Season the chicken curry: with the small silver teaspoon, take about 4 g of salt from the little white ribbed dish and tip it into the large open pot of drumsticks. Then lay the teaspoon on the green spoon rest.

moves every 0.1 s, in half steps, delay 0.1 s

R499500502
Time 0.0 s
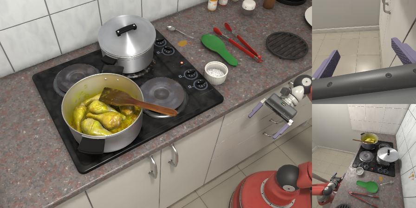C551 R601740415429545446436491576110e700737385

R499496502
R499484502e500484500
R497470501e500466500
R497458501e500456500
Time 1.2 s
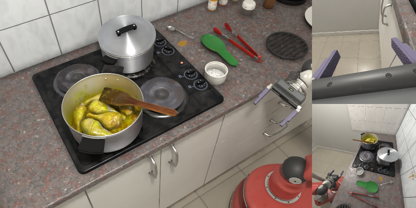C551 R601718415429545446436491576110e699717386

R499470502e503460499
R497484501e503472499
hold
hold
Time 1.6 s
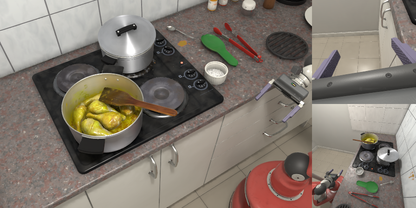C551 R601713414429545446436491576110e700709385

R499498502
hold
hold
R494498508500502500500
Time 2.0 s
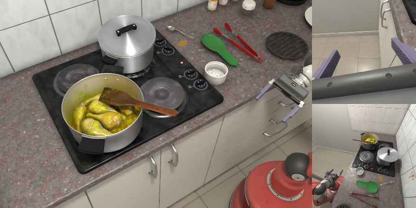C551 R601713414429545446436491576110e700709385

R489494517499506497500
R477488533499512497500
R463482551499520497500
R452476568498528495500
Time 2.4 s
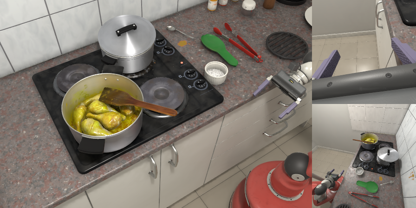C551 R598711419427546450441492580110e697708386

R446472580499532493500
R443470586498534495500
R442470587498534495500
R442470587496534494500
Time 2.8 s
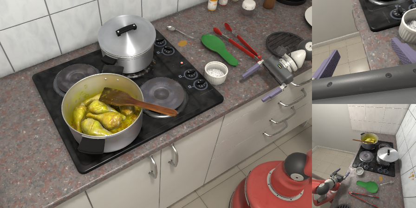C551 R587705437419549468461496592110e685702388

R441470586496534494500
R446472580497532496500
R455476571497530496500
R466480554498524499500
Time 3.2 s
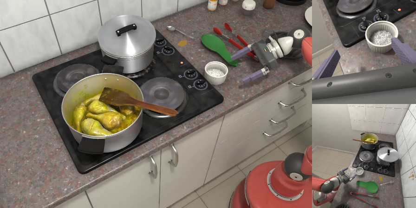C551 R575699454416552487484499599110e671697393

R477486537500516500500
R488492519500508500500
R496498507
hold
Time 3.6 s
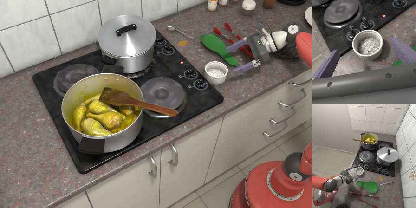C551 R570697461415553495494500600110e664696396

hold
R500500500
R496504500
R490512502
R483522503
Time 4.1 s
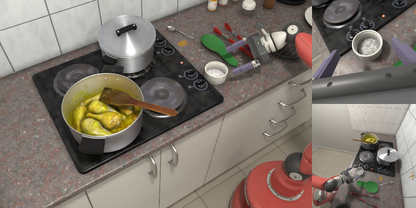C551 R570697461415553495494500600110e664696396

R476532503
R470540503
R465542503
R463538502
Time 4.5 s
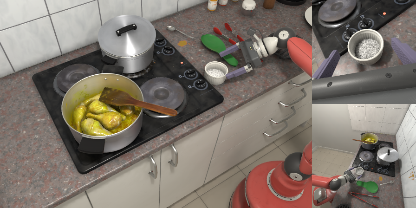C551 R564705462415553495494500600110e663696397

R466534501
R473528500
R479518498
R485512499
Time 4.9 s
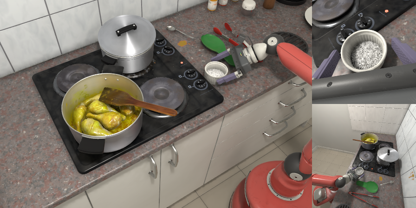C551 R557712462415553495494500600110e661695398

R491508500
hold
hold
R502498501500500500460
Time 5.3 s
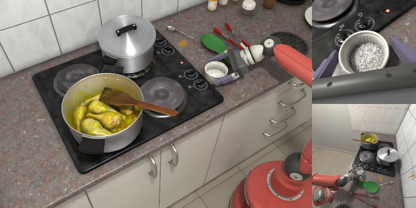C551 R555713462415553495494500600110e660695398

R502498501500500500460
R500500500500500500460
R500500500500500500460
R500500500500500500490
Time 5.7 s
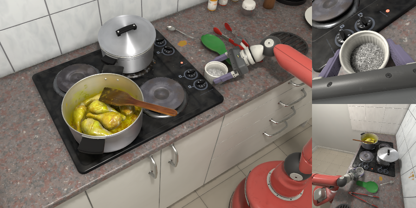C551 R555713462415553495494500600090e660695398

R500500500500500500490
R500500500500500500490
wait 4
R500496500
R500490500498500499500
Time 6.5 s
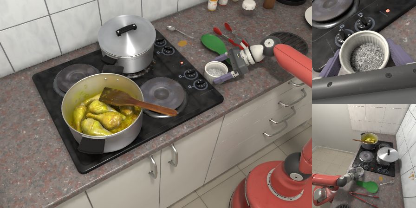C551 R555713462415553495494500600089e660695398

R501482498494500499500
R503478499487500500500
R503474499478500500500
R503474499471500499500
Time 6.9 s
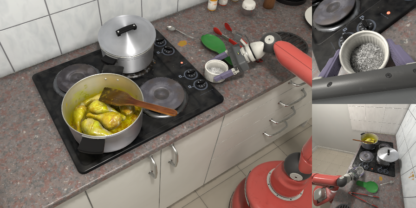C551 R555710461416553491494508600089e658695399

R501474498470500498500
R502476496467500499500
R502476496465500498500
R501476498465500498500
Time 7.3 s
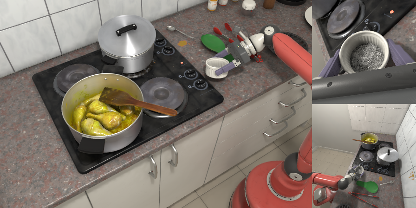C551 R555705461417551478494531595089e652695403

R501476498465500498500
R502476496465500498500
R502476496465500498500
R503476499464500500500
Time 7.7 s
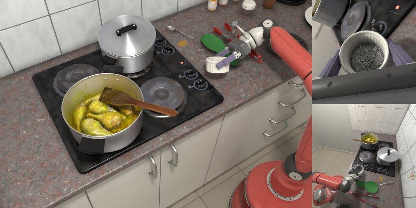C551 R555700460418545466495555584089e646695407

R501476498464500500500
R502478496467500499500
R502480496465500498500
R503482499465500498500
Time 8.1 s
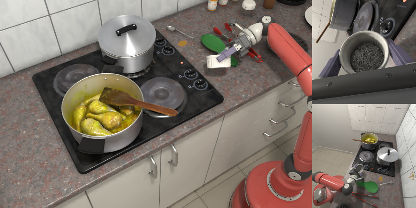C551 R555695460418536455496575566089e642696411

R503488499465500498500
R504492497465500498500
R504494497465500498500
R501496498467500499500
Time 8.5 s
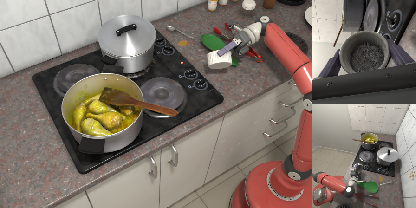C551 R556693460418524447498590544089e639697413

R501496498470500498500
R501496498473500500500
R503496499482500500500
R503496495489500499500
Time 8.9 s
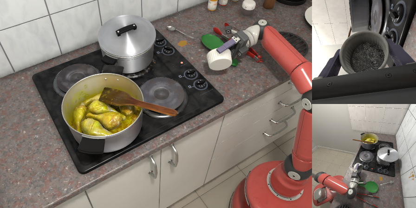C551 R555693460419513443499597524089e638697414

R503496477494500499500
R505498469
R501498512
R497498555
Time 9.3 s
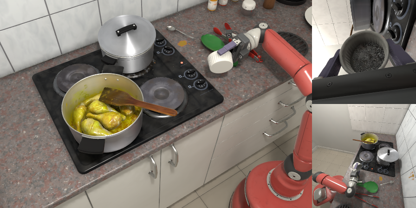C551 R556692456419511443499598521089e641696412

R498502517
R506498456
R505492480
R499498542
